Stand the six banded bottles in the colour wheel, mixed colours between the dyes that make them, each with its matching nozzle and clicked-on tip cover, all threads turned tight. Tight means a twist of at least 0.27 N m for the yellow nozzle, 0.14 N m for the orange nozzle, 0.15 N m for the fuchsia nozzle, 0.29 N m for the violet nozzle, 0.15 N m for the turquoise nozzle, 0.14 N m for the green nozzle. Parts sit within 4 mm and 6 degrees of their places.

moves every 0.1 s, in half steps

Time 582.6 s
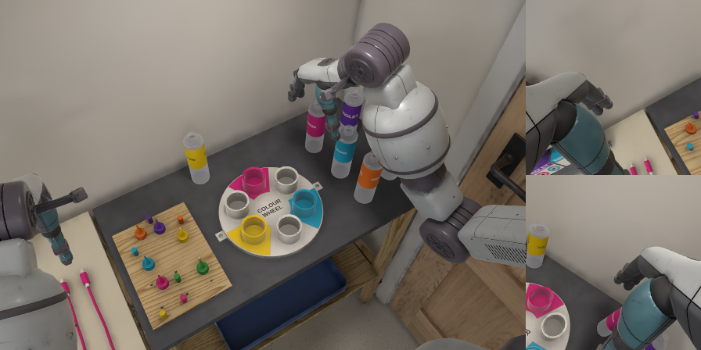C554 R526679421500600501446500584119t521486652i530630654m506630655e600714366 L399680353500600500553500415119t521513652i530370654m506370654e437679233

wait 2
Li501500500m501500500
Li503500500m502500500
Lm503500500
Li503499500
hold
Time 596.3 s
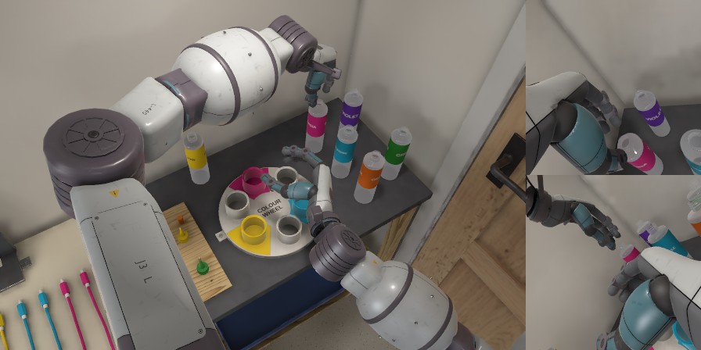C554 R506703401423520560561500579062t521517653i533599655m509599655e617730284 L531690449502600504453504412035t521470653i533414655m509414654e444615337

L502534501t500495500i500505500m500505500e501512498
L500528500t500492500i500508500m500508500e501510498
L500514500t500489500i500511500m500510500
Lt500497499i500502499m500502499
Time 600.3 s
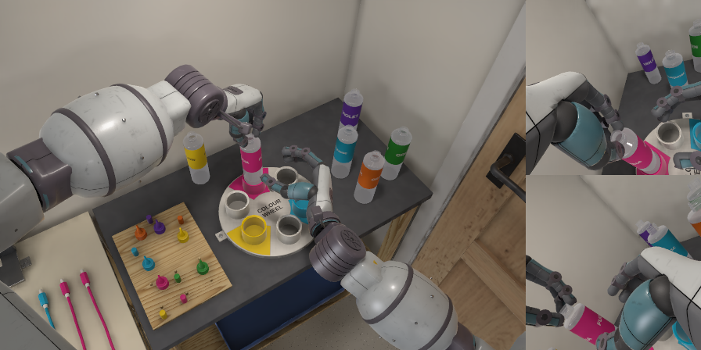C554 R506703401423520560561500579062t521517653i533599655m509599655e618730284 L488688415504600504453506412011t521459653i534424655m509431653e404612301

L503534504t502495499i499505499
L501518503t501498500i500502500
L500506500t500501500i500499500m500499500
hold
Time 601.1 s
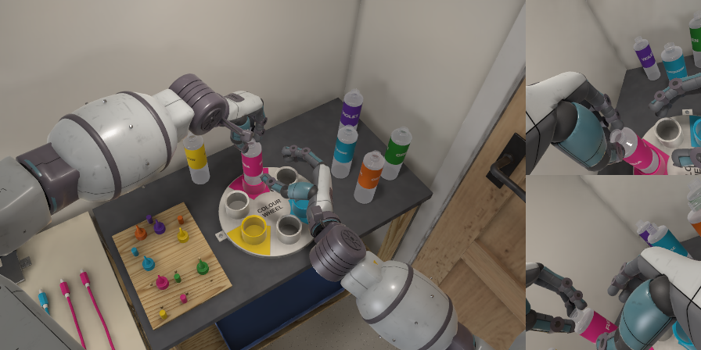C554 R506703401423520560561500579062t521517653i533599655m509599655e618730284 L488693416503600505453506412016t521461654i535422656m509428653e404614302

Lt500509500i499492499m500488501
Lm500489501
hold
hold
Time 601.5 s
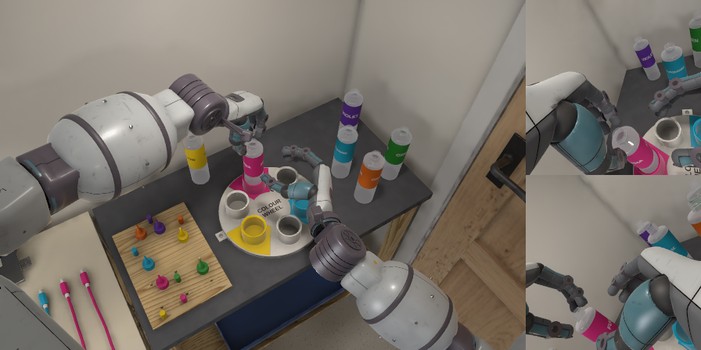C554 R506703401423520560561500579062t521517653i533599655m509599655e618730284 L488693415503600505453506412035t521470654i534414655m509415654e404614302

hold
Li500501500
hold
hold
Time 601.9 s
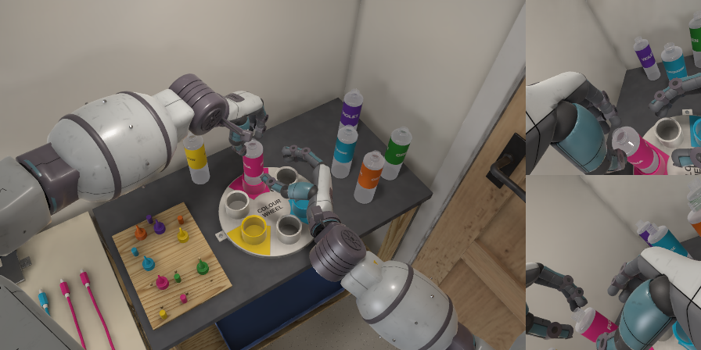C554 R506703401423520560561500579062t521517653i533599655m509599655e618730284 L488693415503600505453506412035t521470653i534415655m509415655e404614302

L500498500
L500488500
L500474500
L500460500
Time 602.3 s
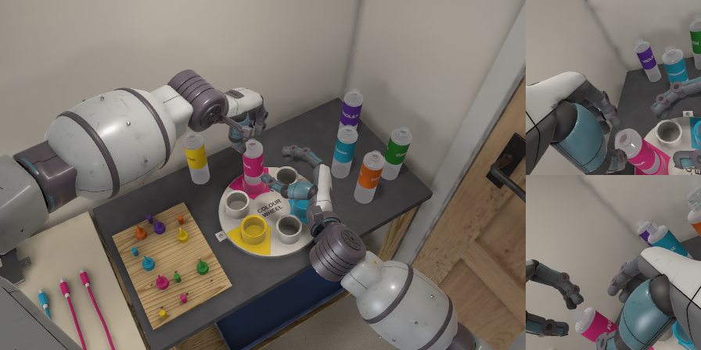C554 R506703401423520560561500579062t521517653i533599655m509599655e618730284 L488690415504600505453506412035t521470654i534415655m509415655e404613302

L499454497
L491466488499498502500
L479482472499496502500e481484472
L458498447497492501500e467490448
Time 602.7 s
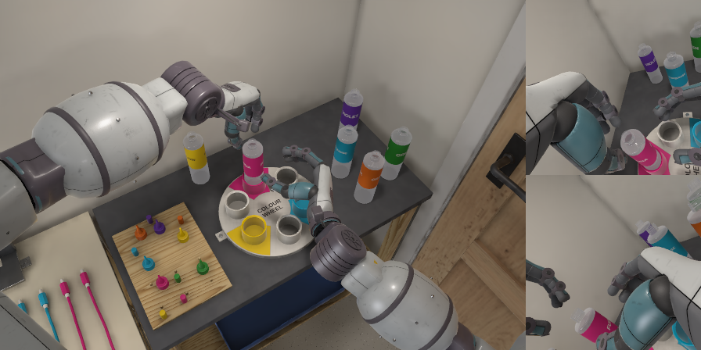C554 R506703401423520560561500579062t521517653i533599655m509599655e618730284 L486684412502600504454505411035t521470654i534415655m509414655e402610299

L443504425498490499500e452496421
L429512409498486499500e447506405
L425518400497486501500e447510393
L422520400497486501500e451512389
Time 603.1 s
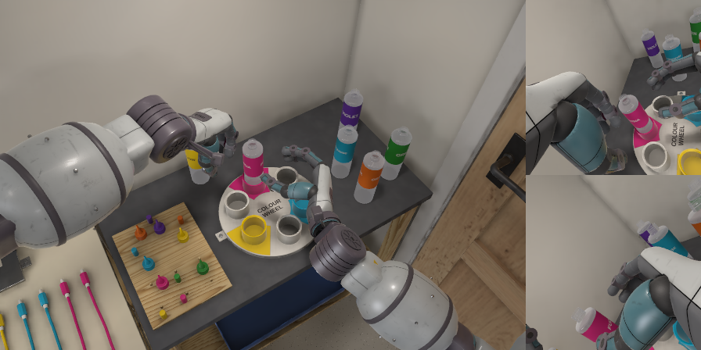C554 R506703401422520560561500579062t521517653i533599655m509599655e618730284 L471686393502600504463505407035t521470654i534415655m509414655e392610280

L424530401497488501500e456516385
L425542404497490501500e465520389
L427546409497490501500
L428562410496490500500
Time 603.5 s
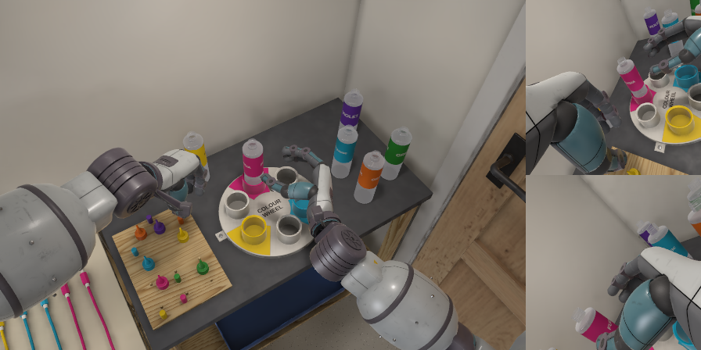C554 R506703401422520560561500579062t521517653i533599655m509599655e618730284 L456695374502600503471503404035t521470654i534415655m509414655e384614257

L431566414497490501500
L433568415496488503500
L435566414496484503500
L440560422497482501500
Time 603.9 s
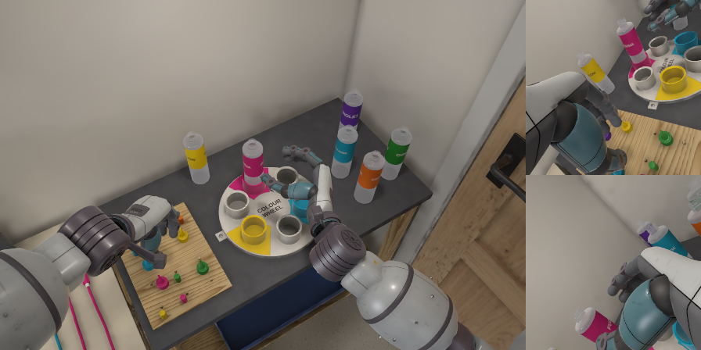C554 R506703401422520560561500579062t521517653i533599655m509599655e618730284 L442708357501600501480501402035t521470654i534415655m509414655e382619237

L450550429497484501500
L463536450497488501500
L478522470497492501500
L492510486
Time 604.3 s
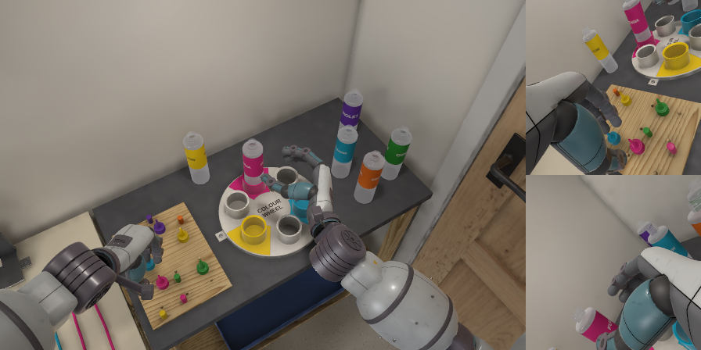C554 R506703400423520560561500579062t521517653i533599655m509599655e618730284 L436715347501600500487500401035t521470654i534415655m509414655e382620226

hold
hold
L500500500500498500500
hold
hold
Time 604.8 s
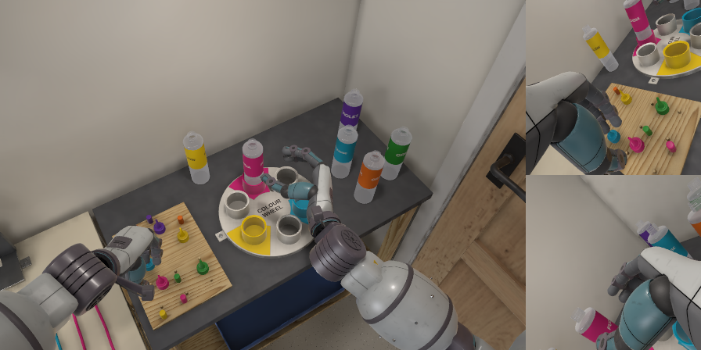C554 R506703401423520560561500579062t521517653i533599655m509599655e618730284 L436715347501600500488500401035t521470654i534415655m509414655e382620225

hold
L504512505
L510526508
L516544509
L516554509
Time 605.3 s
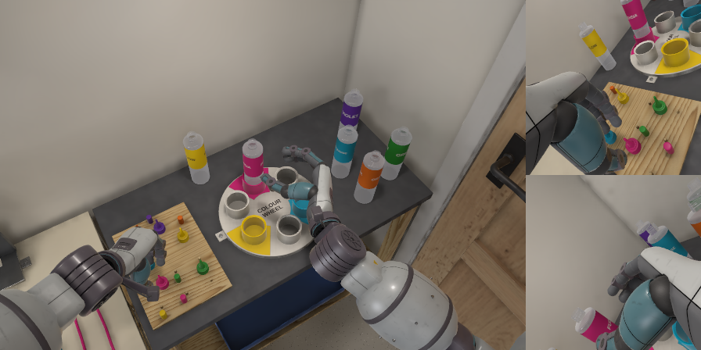C554 R506703401423520560561500579062t521517653i533599655m509599655e617730284 L437720348501600500488500401035t521470654i534415655m509414655e382621229

L511558506e499504538
L504556502t501497500i500503500m500502500e501504532
L499544502t501494500i500506500m500505500e501506523
L499536497i500506500m500505500e501510514
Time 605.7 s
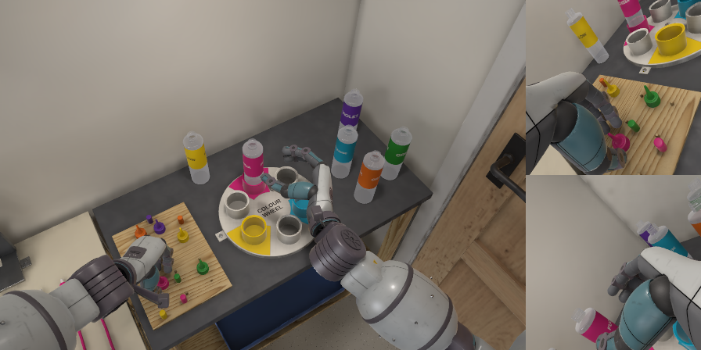C554 R506703401423520560561500579062t521517653i533599655m509599655e617730284 L439731349501600500488500401030t521468653i534417655m509416655e382622236

L501520498t500495500i500506500m500505500
Lt500495500m500505500
Lt500493498i499504499m500503499
Lt502480494i498510497m500508497
